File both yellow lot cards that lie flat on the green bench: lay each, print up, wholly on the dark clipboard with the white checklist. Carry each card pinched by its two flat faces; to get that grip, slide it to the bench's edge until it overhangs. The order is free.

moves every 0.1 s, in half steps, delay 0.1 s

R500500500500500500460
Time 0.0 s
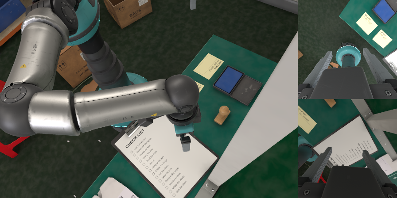C563 R500658298499600500511500401080e435584289 L514641409500600500511500401080e484591468

R504502511497496496500
R512508526494488493500
R522514543490478489500
R527520557486472487500
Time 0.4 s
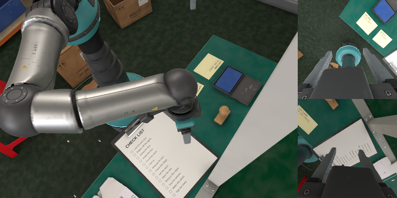C563 R502659302503600497517497402053e435584289 L514641409500600500512500401080e484591468

R529520562484468486500e521590492
R530522563485468484500e523638498
R530522563486470482500
R534520564484470482500
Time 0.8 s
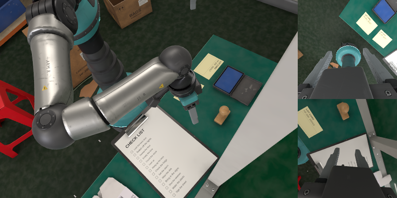C563 R508663315516598488538483409040e439603288 L514641409500600500512500401080e484591468

R533520566483470483500
R533522566483468483500
R533524566483468483500
R533524566484468482500
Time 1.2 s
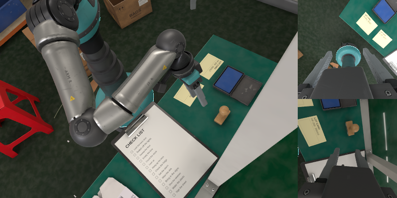C563 R516667329532593482555467423040e447623294 L514641409500600500512500401080e484591468

R532524568486468482500
R531524567485468484500
R532526568483468483500
R533528566484470482500
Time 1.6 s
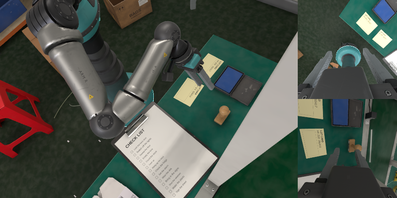C563 R523672344547586481566451443040e454633301 L514641409500600500512500401080e484591468

R531530567486468482500
R530532569486468482500
R532534570484468482500e509540542
R532538568483468483500e507538541
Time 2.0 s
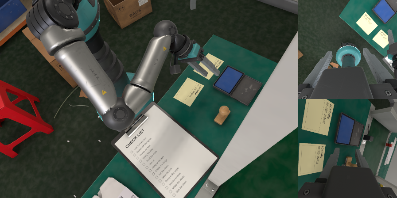C563 R530679359562577485569437465040e458642309 L514641409500600500512500401080e484591468

R532548570485468484500
R532554570486468482500
R524558557487474485500
R516556541492482489500
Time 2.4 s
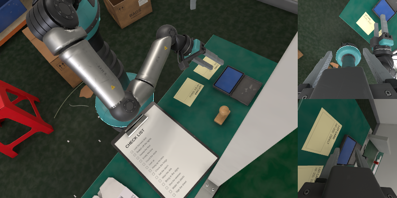C563 R536689374574567492566426489040e460649318 L514641409500600500512500401080e484591468

R510544522496490494500
R505530509499494497500
R499516502500498500500
R500516500
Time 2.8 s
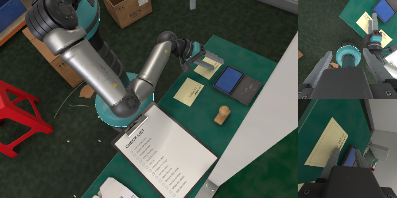C563 R538696378577563495563423496039e459653322 L514641409500600500512500401080e484591468

hold
R500516500
hold
R493514506
R485512513
R472510522
R458512533
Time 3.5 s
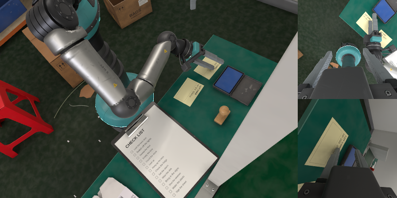C563 R538696378578563494563422496038e459653322 L514641409500600500512500401080e484591468

R453512535
R453512535
R457512531
R464512525
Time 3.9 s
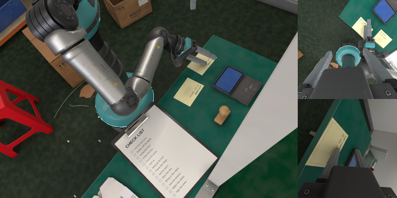C563 R531695385578562494562422496038e457656325 L514641409500600500512500401080e484591468

R475510517
R484504510
R488496508
R489484506
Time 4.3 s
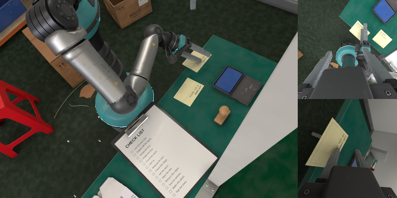C563 R527695388578563495563422496039e456658327 L514641409500600500512500401080e484591468

R471478511501500494500
R438480520499500482500
R418490524500500471500e456526508
R422494521500502467500e454526509
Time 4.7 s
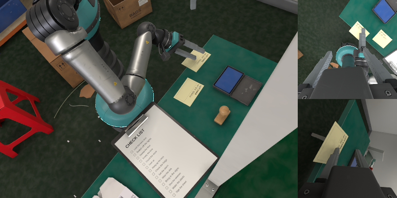C563 R519692391581559495559419496040e453660328 L514641409500600500512500401080e484591468

R436502519501502465500
R449510516503502464500
R463518509505502465500
R478524505507502466500
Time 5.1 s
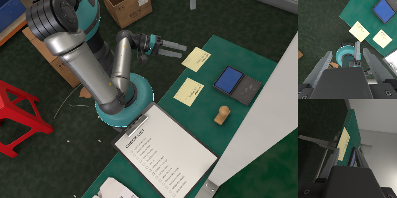C563 R505692395593537494537407494040e443665331 L514641409500600500512500401080e484591468

R488524501505502471500
R496522500504500478500
R501514498504500486500
hold
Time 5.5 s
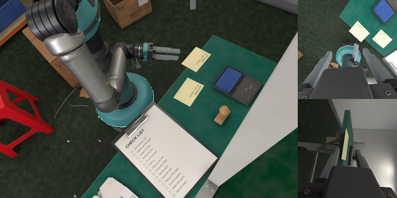C563 R502697396598516494516402490040e439668334 L514641409500600500512500401080e484591468

R500502500
hold
hold
R527500499
R566500500
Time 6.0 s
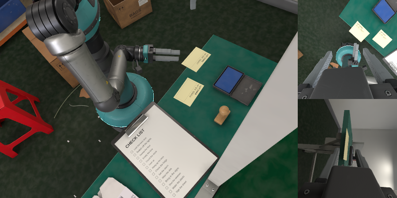C563 R502698396599514494514402489040e439668334 L514641409500600500512500401080e484591468

R578502499e540490508
R556502498500500500500e532492506
R529500498
hold
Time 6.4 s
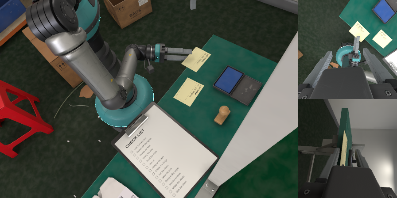C563 R515698395599514494513402489040e445666335 L514641409500600500512500401080e484591468

hold
R500500500500500500460
hold
hold
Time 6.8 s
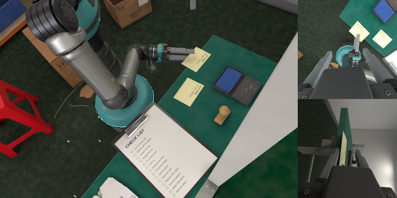C563 R516698395599514494514402489039e446666335 L514641409500600500512500401080e484591468

hold
hold
hold
hold
